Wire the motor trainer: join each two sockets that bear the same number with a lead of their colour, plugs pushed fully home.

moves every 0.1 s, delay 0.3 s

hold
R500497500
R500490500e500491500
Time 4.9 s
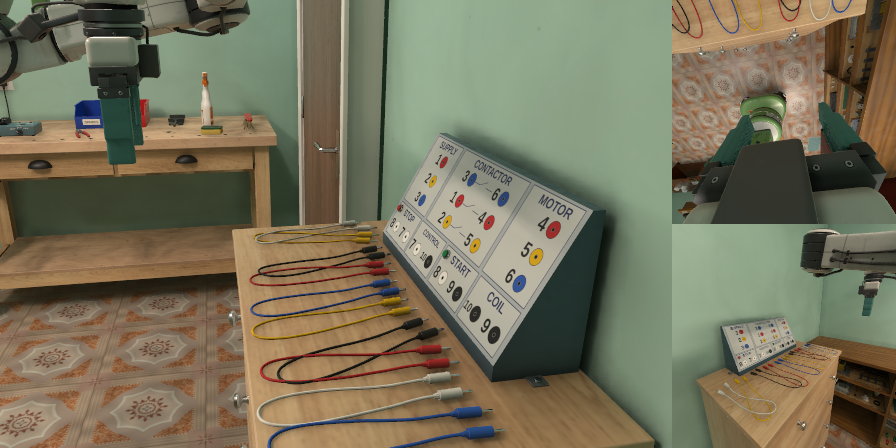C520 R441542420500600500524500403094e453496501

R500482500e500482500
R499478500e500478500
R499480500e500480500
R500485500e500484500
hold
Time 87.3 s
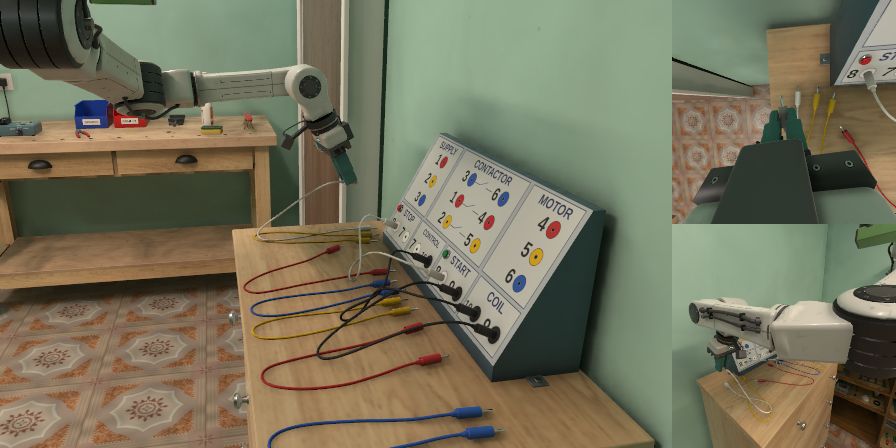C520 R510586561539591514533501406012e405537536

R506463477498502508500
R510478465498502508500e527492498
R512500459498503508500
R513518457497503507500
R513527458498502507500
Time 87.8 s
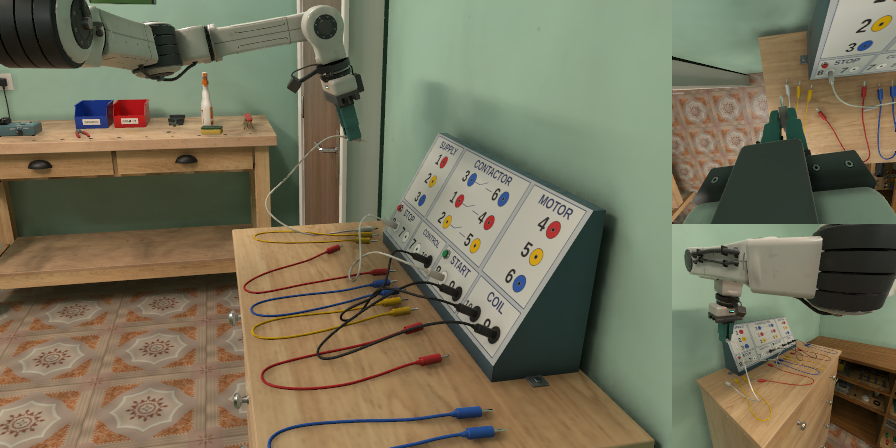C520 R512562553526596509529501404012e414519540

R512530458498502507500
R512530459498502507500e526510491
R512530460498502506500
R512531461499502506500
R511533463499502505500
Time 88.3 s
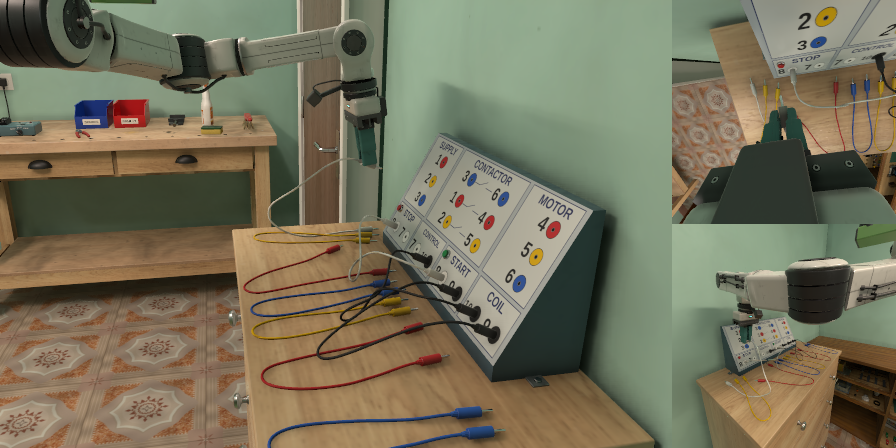C520 R519573530514599503524500403012e428524536

R508536473499501504500
R505537486499501502500e511516490
R506528495
R507515500500500500500
R506507501
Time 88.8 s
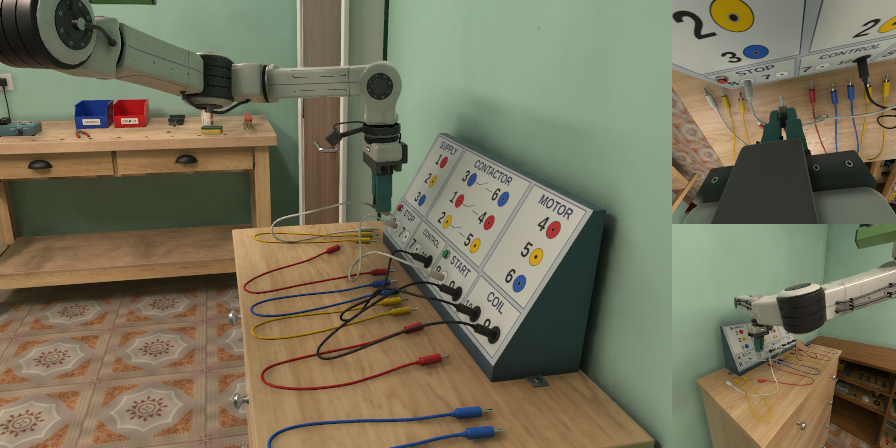C520 R525592512504600501522500402012e441532530

R505503501
R503501501
R502500501
hold
hold
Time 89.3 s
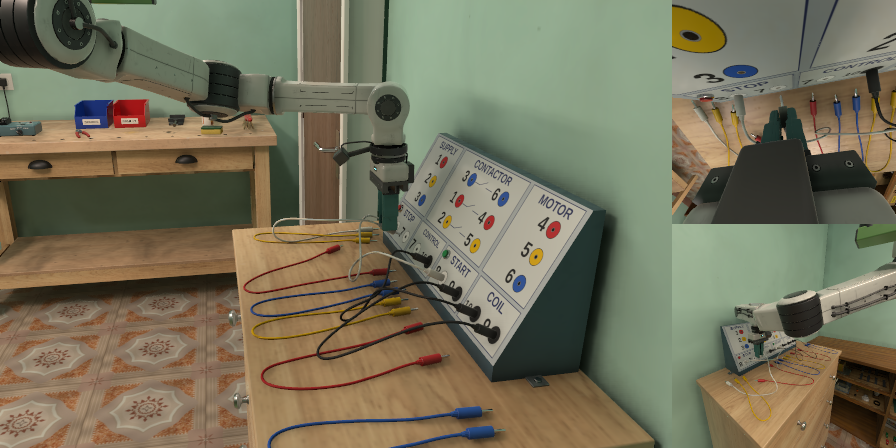C520 R528598512504600501521500402012e445535527

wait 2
R502501500
R505503500
R508504501501499500500
R511505502
R514507503
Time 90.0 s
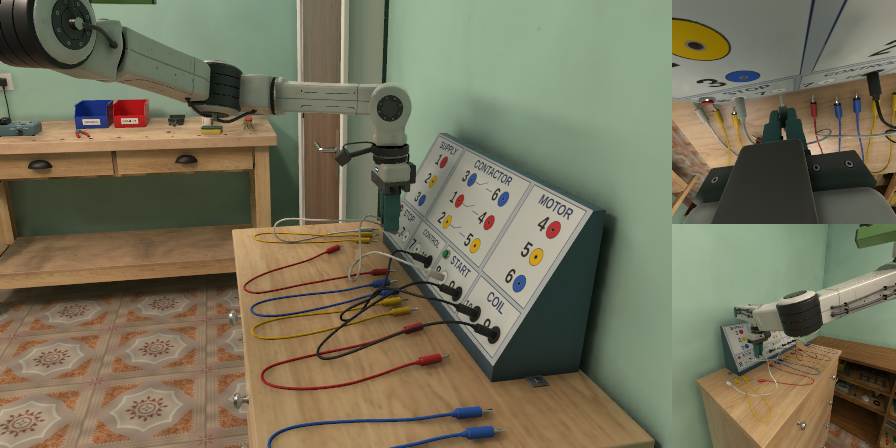C520 R529599512504600501521500402012e446536526

R515508503
R511506502
hold
hold
R504502500
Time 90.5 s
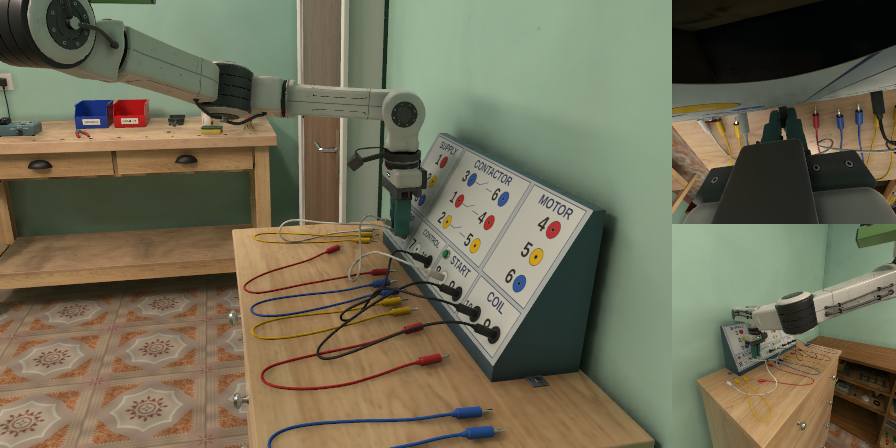C520 R534602514501600501522501402012e451536524

R501500499500500497512
R500500499
hold
hold
hold
hold
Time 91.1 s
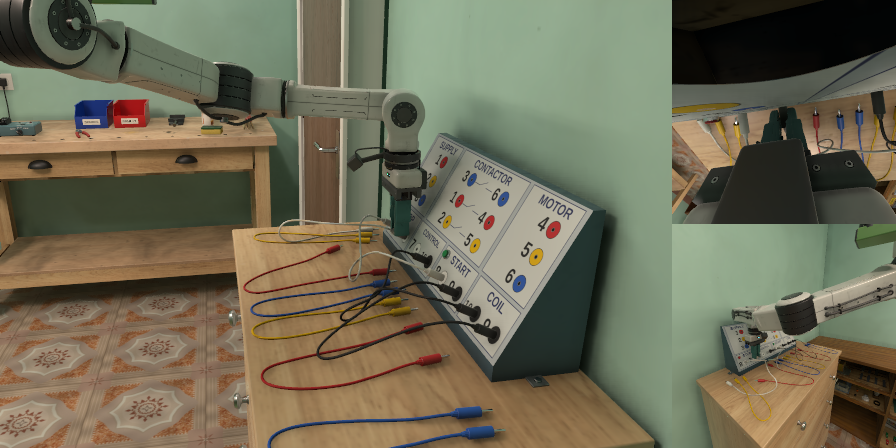C520 R534602514502600501522500402013e451536524

hold
hold
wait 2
R499488500
R498475501500501499500e496486508
R491465508501502496500
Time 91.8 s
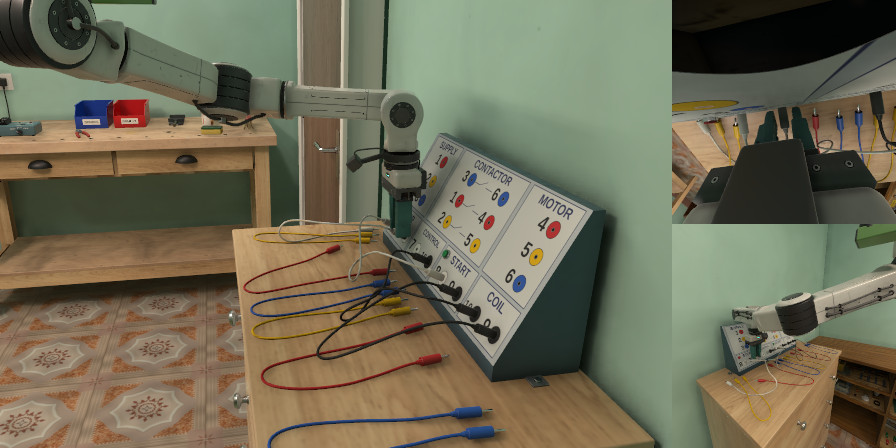C520 R534602513504600501522500402024e450536524

R482463516502503492496
R473473526502505488500
R466487533502506486500
R464495536501507484500e428513515
R464496535501507483500e426515508
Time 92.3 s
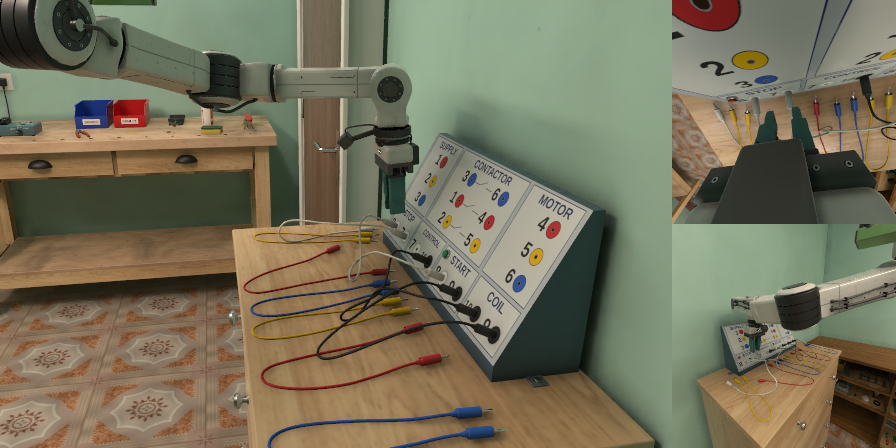C520 R530588517510599503519501402024e443531530

R463496535501507483500
R465497534501506485500
R475503531500504489500
R487511525500503493500
R498513515500502496500
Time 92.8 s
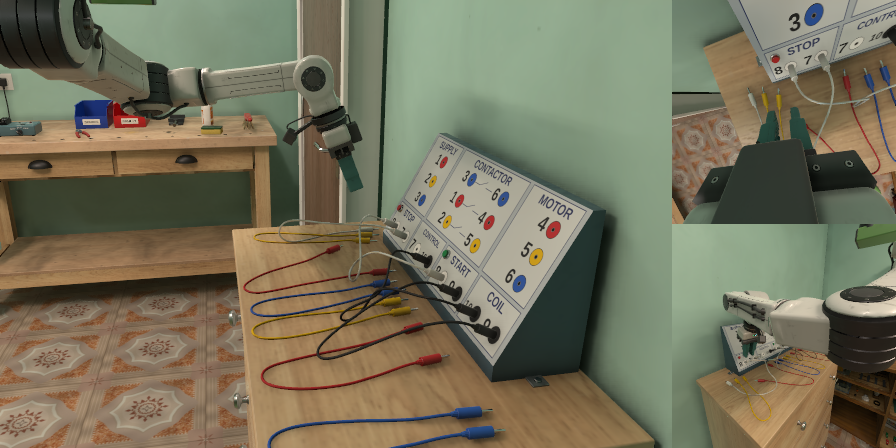C520 R508584537542591503506500400020e399540534

R505511505
R507507500
R504504500
R501501500
hold
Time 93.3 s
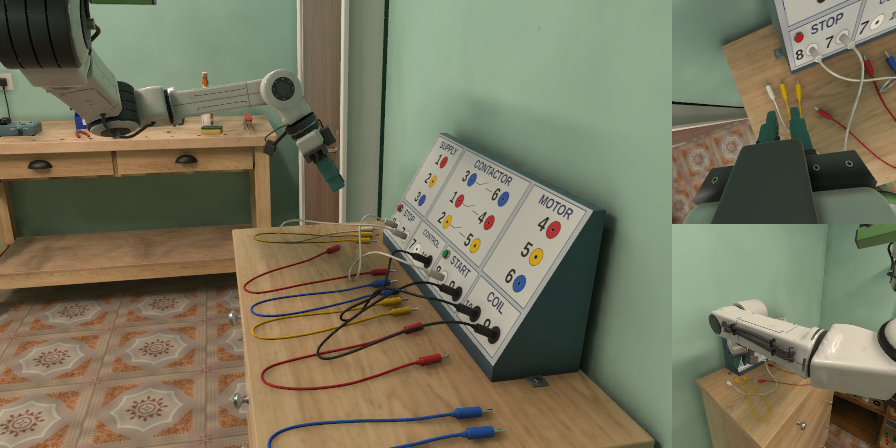C520 R505589546551586501502500400020e394546531

hold
hold
hold
R501499499
hold
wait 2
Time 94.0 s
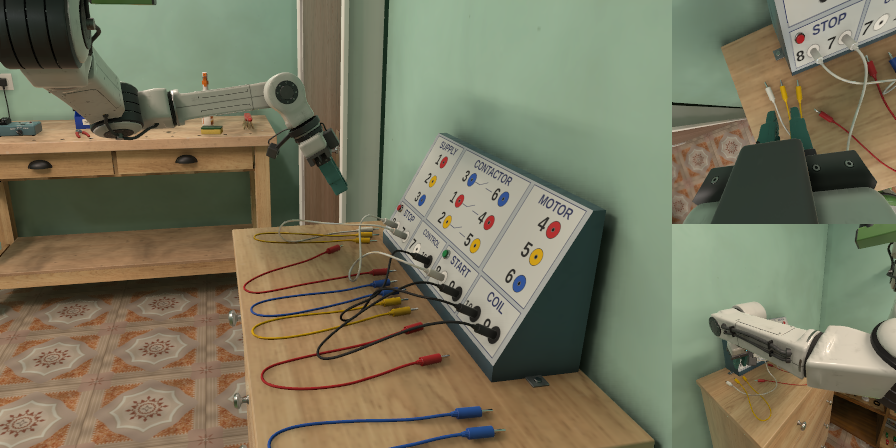C520 R506589546551586501502500400020e395546531

R503509499500499500500
R508520498500498500500e507506498
R513530497500497501500
R516534499500495501500
R519537500500495500500
R520535502500496500500
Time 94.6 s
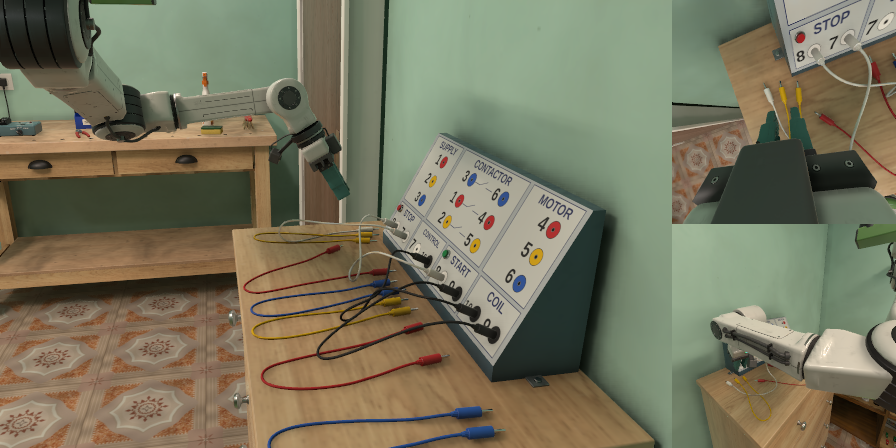C520 R508595545550586502504500400020e398549530

R515526502
R510517501
R506509500
R503505500
R501502501
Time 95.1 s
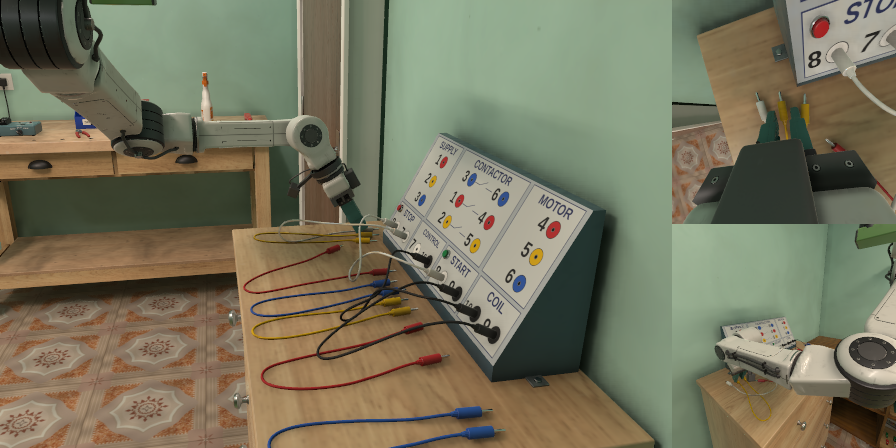C520 R517611546549587505510500401020e407555527

hold
hold
R500499499500500500480
hold
hold
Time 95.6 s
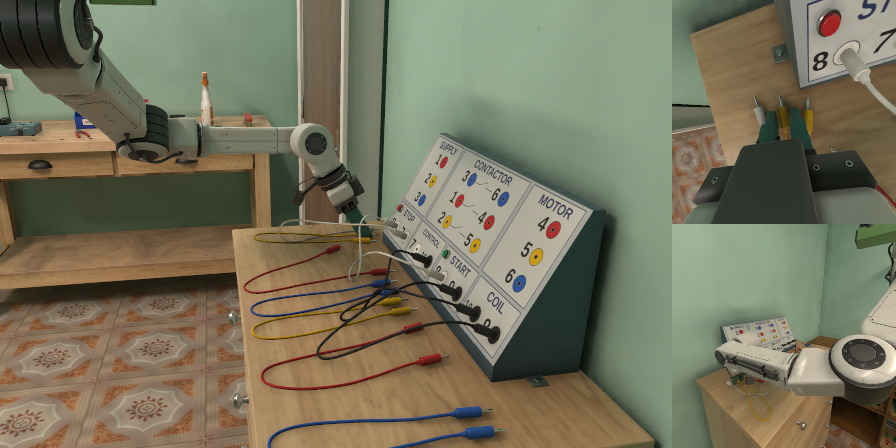C520 R519614546549587505510500401020e409556526

hold
hold
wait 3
R499492500e498493504
R498483503500498500500
R492479513500495500500
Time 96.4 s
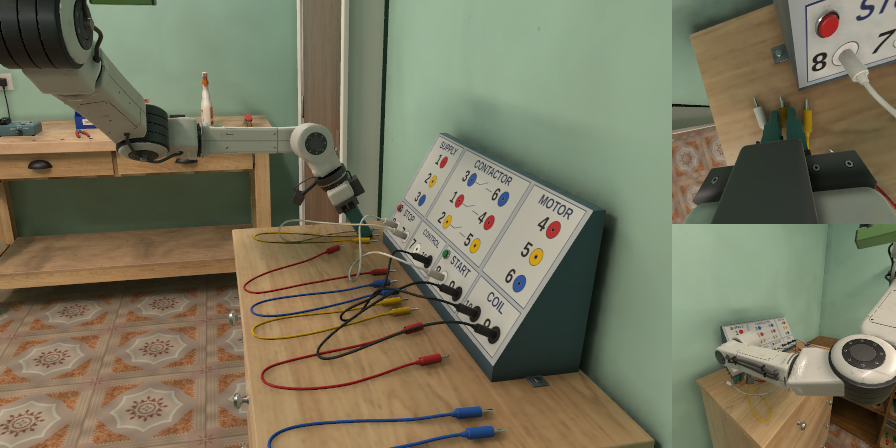C520 R519614546549587505510500401012e409556526

R484481523500492500500
R477491532500490499500
R476503533500489499500
R484514523501492500500
R493519511e498505497
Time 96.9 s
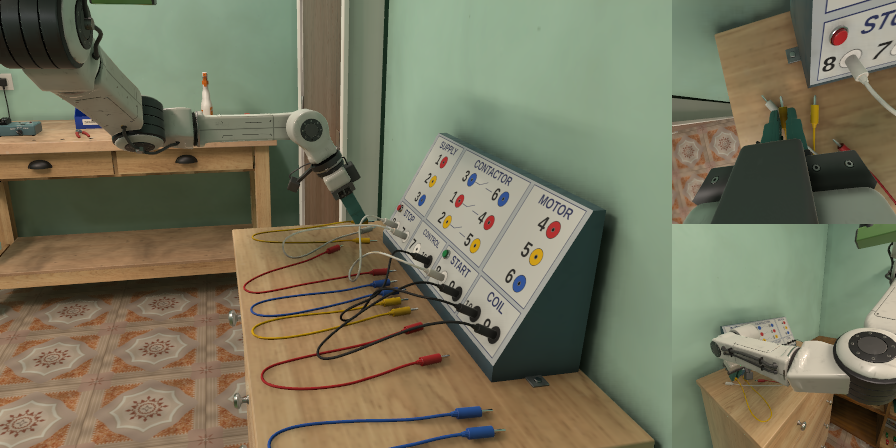C520 R515607551549587508517500401012e405552529

R498516503500499500500e501503498
R499510501500499500510
R500505500500500500508
hold
hold
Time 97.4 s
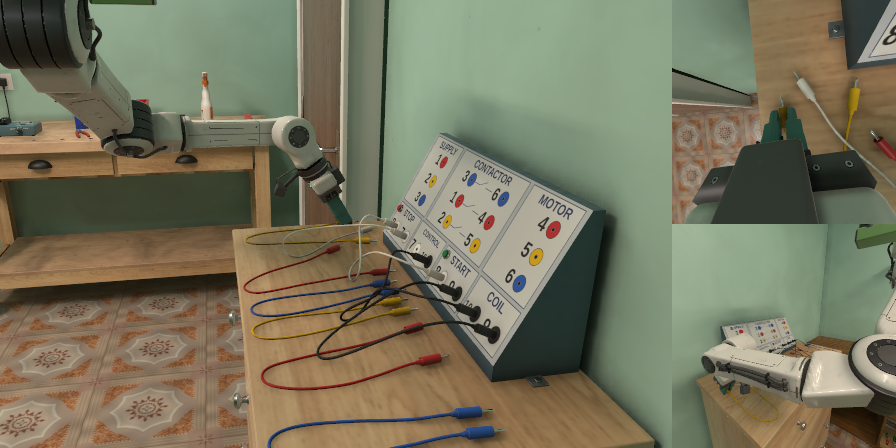C520 R508613561548586514528500404012e401554527

R500499499
hold
hold
hold
hold
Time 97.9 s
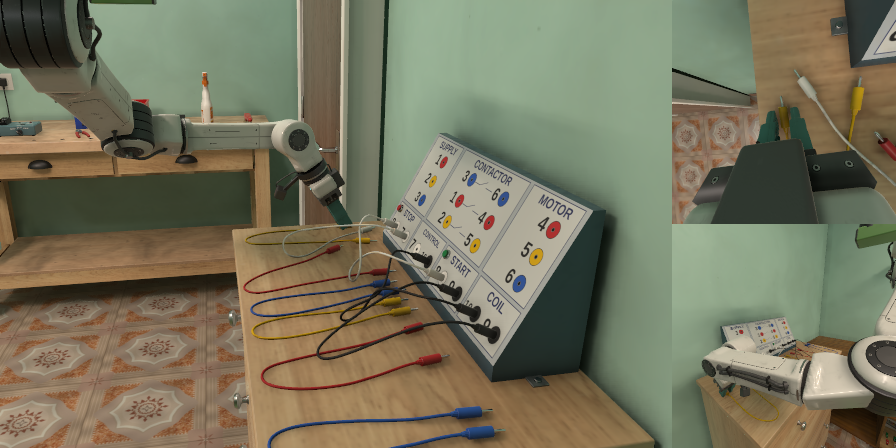C520 R508614561548586514528500404020e401555527

hold
R494491498
R489480496500499500500
R487470494500495500500
R489466490500490500500
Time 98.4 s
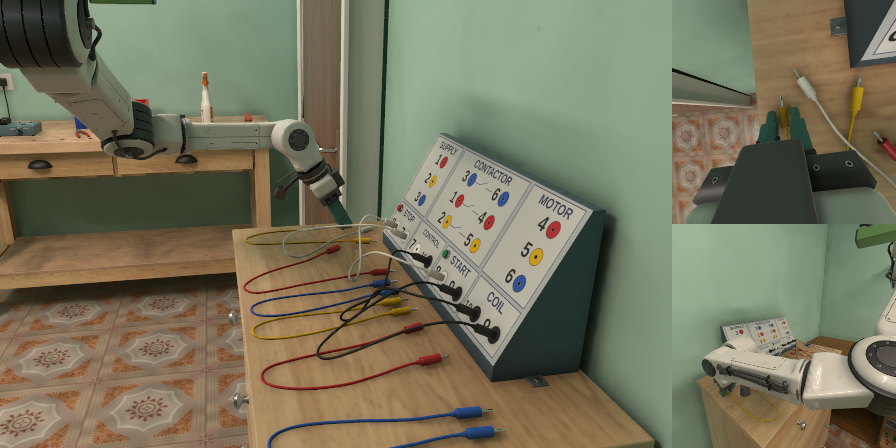C520 R507613561548586514528500404020e400555527

R495468486500486500500
R503474483500485500500
R509477481500487500500e512490507
R511480481500490500500
R510485484
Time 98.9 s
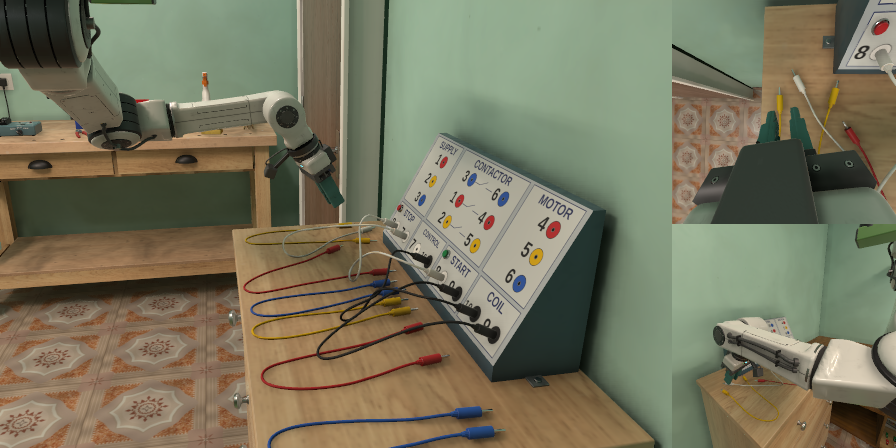C520 R503597555545586523546500411020e395551529

R507490489
R503494494
R502497496
hold
R500499499
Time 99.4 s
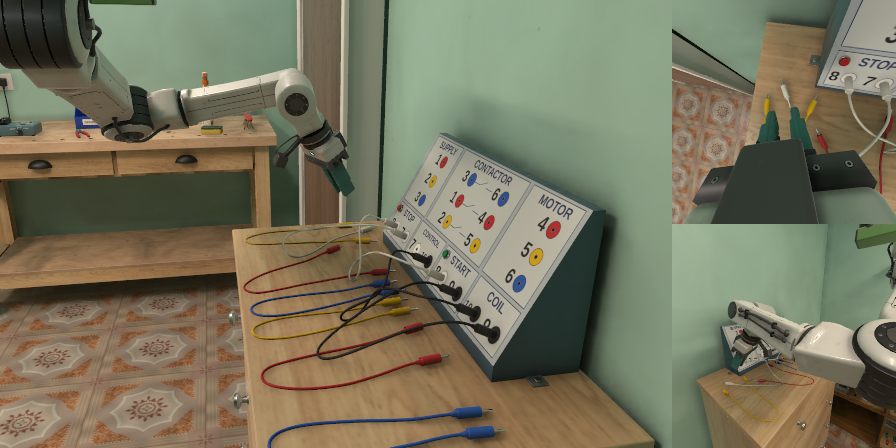C520 R508590548543586527554500416020e400548531

hold
hold
R505509501500498501500
R510519502500496501500
R515529504500493500500
R516534508500491500500
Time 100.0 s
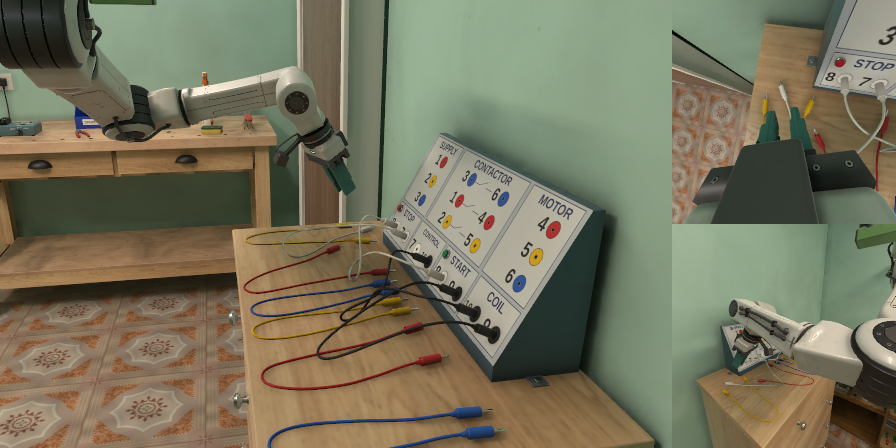C520 R508590547543586527554500416020e401548531

R516537511499491500500e521512492
R515535513500492500500e520509493
R511527511e516507495
R508517506
R504509504
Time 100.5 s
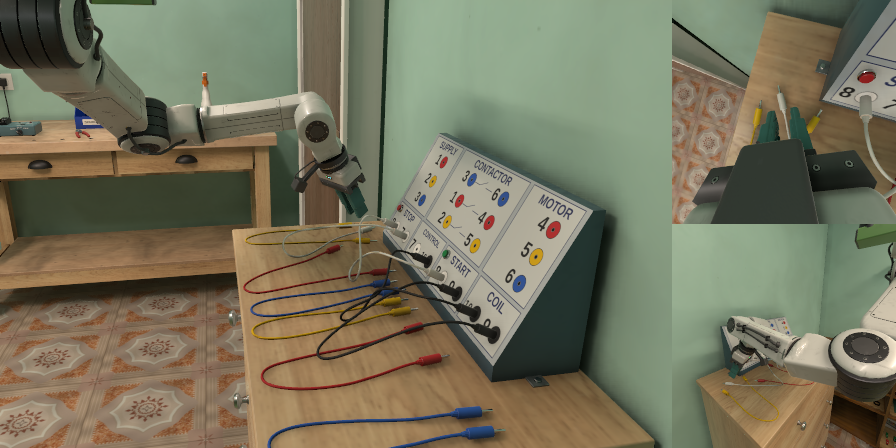C520 R515605551538587531564500423020e410554528

R502505502
R501502501
hold
hold
R500499500500500500480
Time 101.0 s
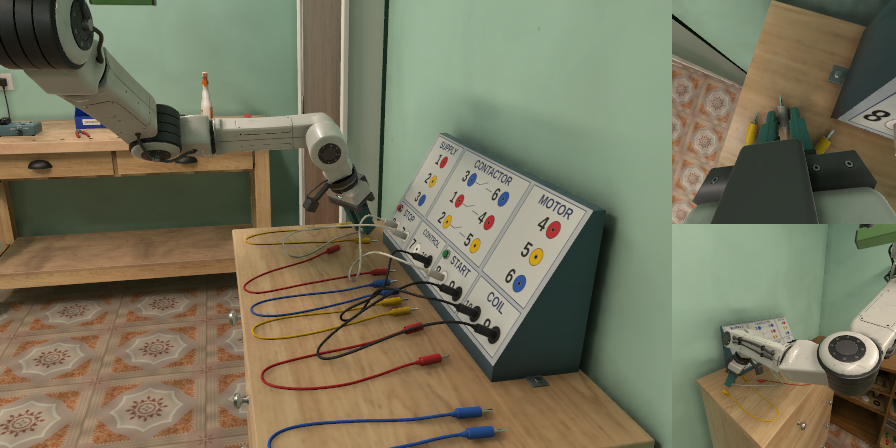C520 R519614554537587533567500425020e415556526

hold
hold
hold
hold
hold
hold
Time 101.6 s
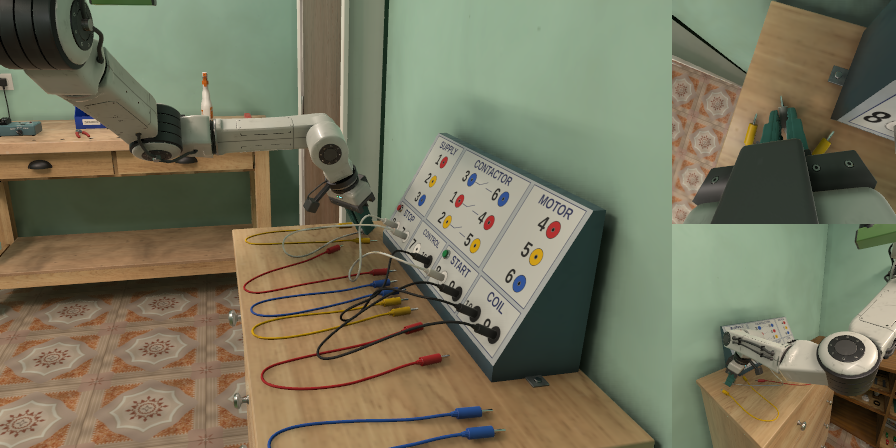C520 R519614554537587533567500425012e415556526

hold
R496489496499500500500
R493476492499501501500
R492462489498504503500
R494452487496507505500e500474514
R495447486495508506500e504467516
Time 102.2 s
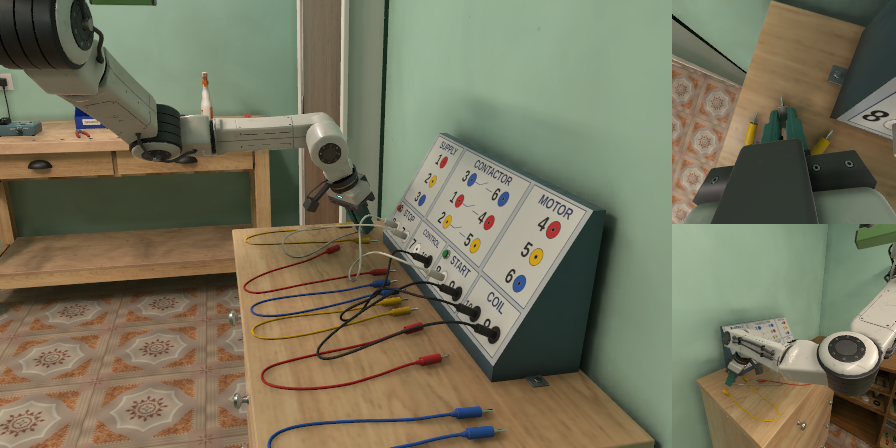C520 R518611553537587533567500425012e413555527

R496445485495508507500e508466515
R497446484495509508500e512467513
R499449480494510508500e516468510
R504466468494511509500e522475505
R511485456495511509500
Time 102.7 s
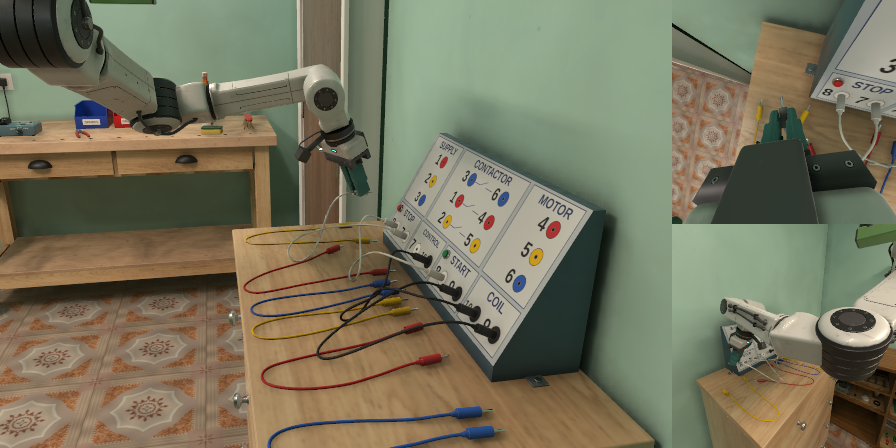C520 R515588547532592523558500418012e414543533

R514503449496510509500
R514513448496510509500
R514519448496510509500e533505488
R515521449497509508500e535506485
R514522451498508507500e534507483
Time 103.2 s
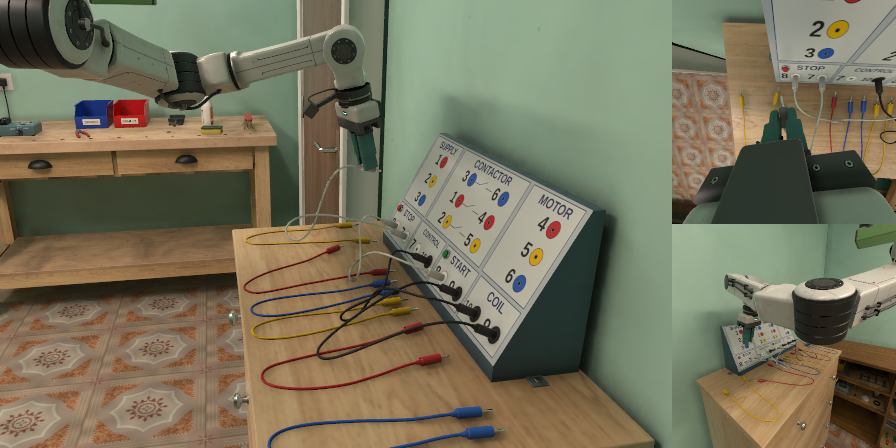C520 R519574528520597509541500409012e427532535

R513524453498508506500e532510481
R510531465498506505500e523513483
R507536479499504503500e514515486
R507528492
R508516498
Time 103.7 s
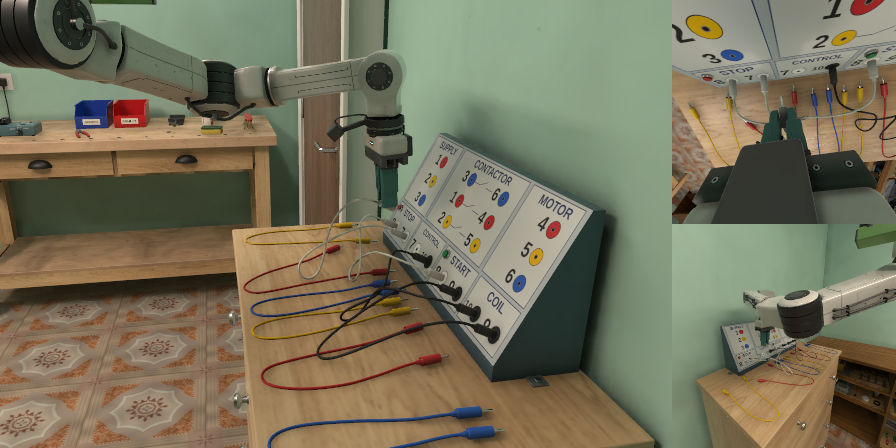C520 R527585501507600502525500403012e445536527

R507507501500500500500
R505504501
R503502501
hold
hold
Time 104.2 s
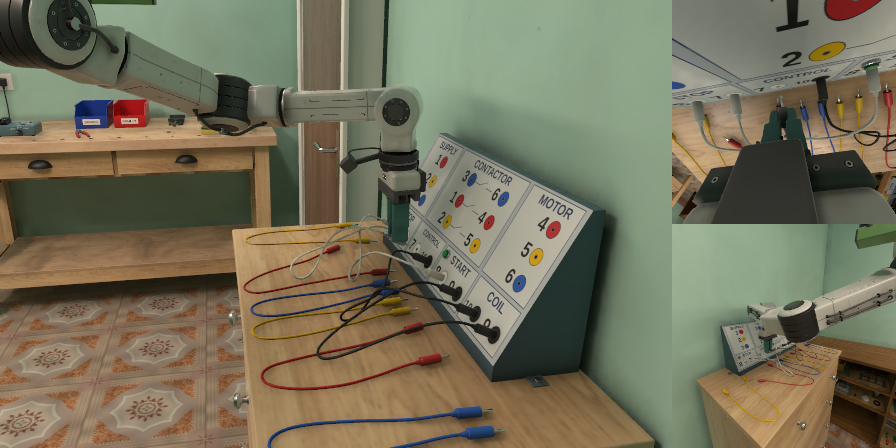C520 R532598496504600500522500402012e451541521

R500499500
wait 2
R502501500
R505503501
R508505502500499499500
R511506502
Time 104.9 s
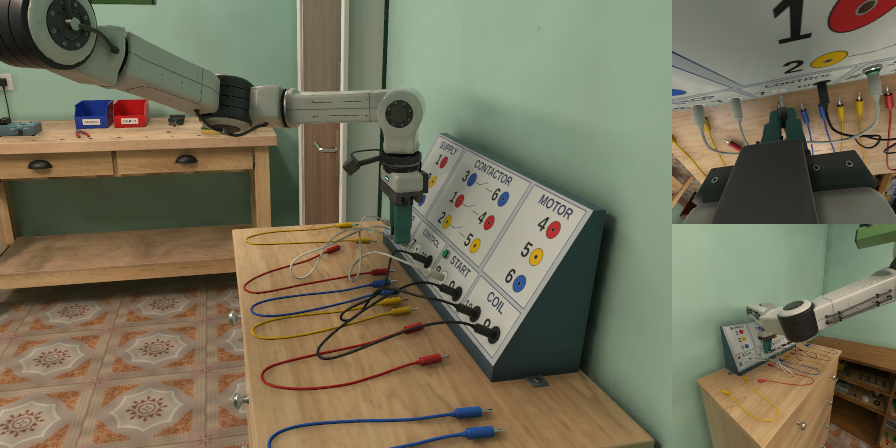C520 R532599496504600501522500402012e451541521

R514507502
R516507503
R512506502
hold
R508504501501500497500
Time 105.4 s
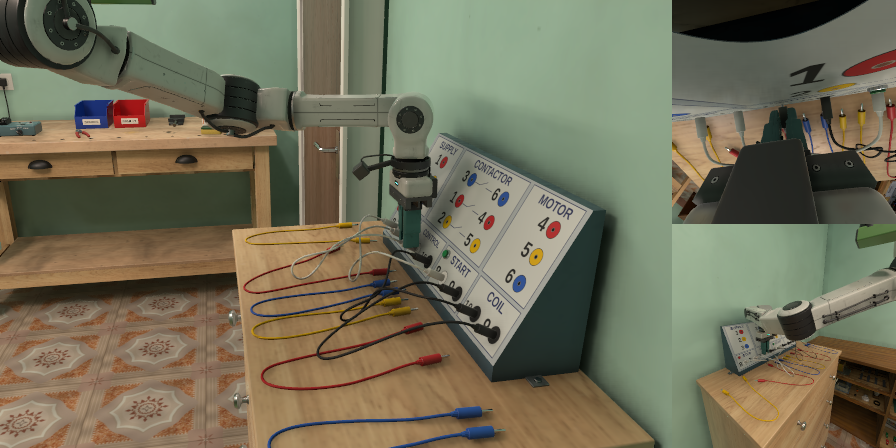C520 R537602498502600500523500403012e456541518

hold
R507504501
R504502500
R501500499501500496512
R501500499
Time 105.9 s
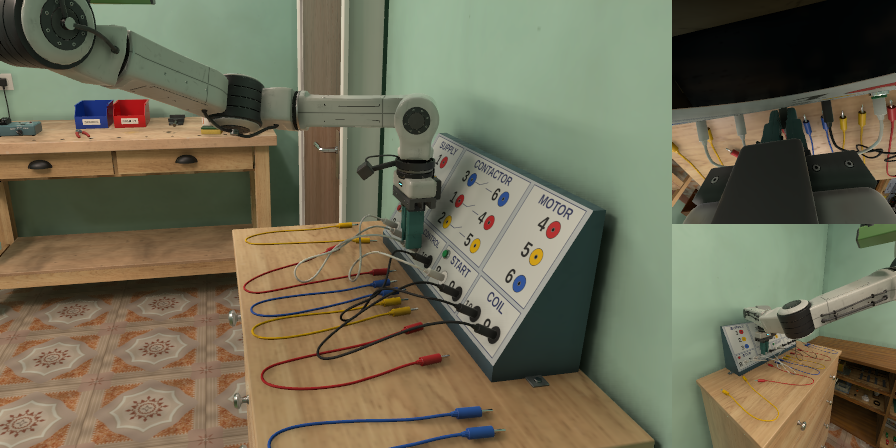C520 R538602498501600500522500402012e457541517

R501500499500500498500
hold
hold
hold
hold
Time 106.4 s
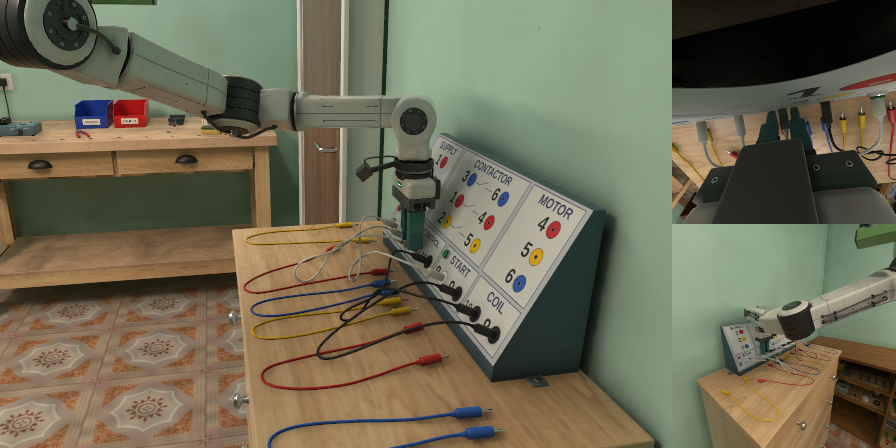C520 R538602497504600501522500402024e456542518

hold
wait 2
R499489500
R498478500
R493468499501500496500e490487513
R486464498502500492496e480490518
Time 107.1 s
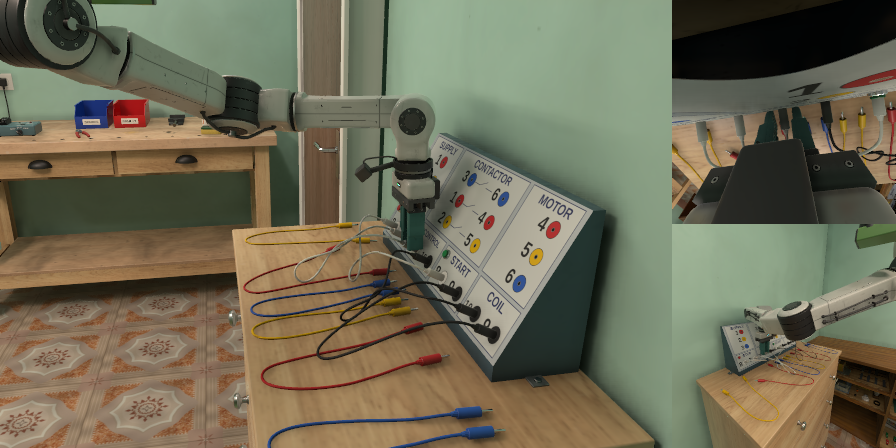C520 R538602497504600501522500403024e455542518

R476472497502499488500e466499521
R470485496503499486500
R467492495503500485500
R467495495503500485500
R465495495503499485500
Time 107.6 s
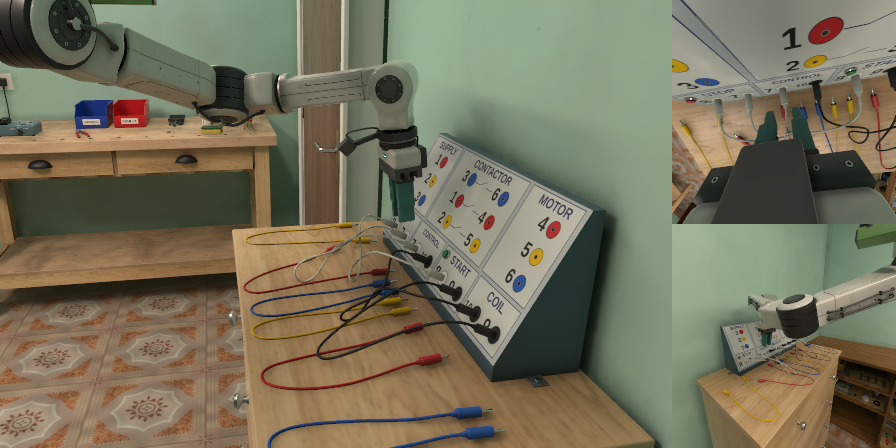C520 R532587497515599504523500403024e447538525

R465497495503500485500e448515505
R473504496502500489500
R483511497501500493500
R495512498
R503509500501500499500
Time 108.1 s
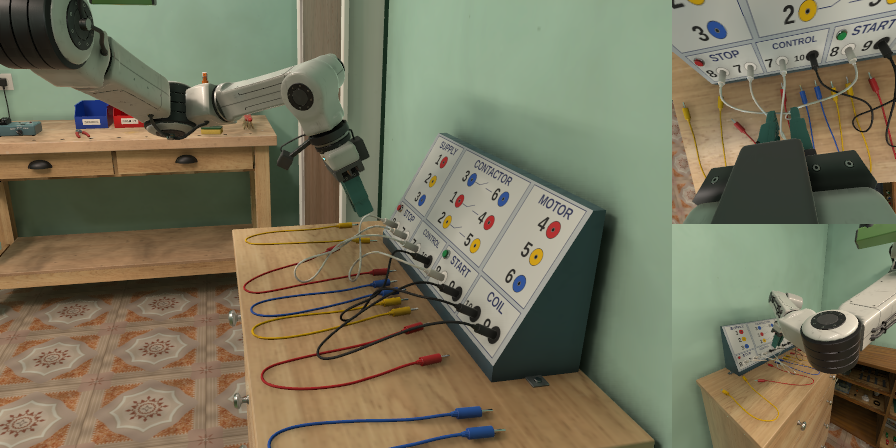C520 R512584494545589511524500403020e415548531

R506507501
R504504501
hold
hold
hold
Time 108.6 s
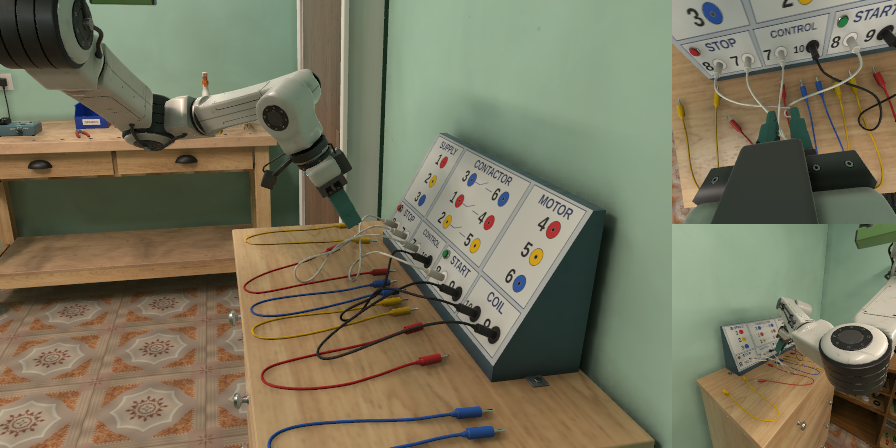C520 R511589494549586512524500403020e412551529

R500505509500500500493
R501512519499501500500
R503519527499502500500
R505524530500502500500
R511530525
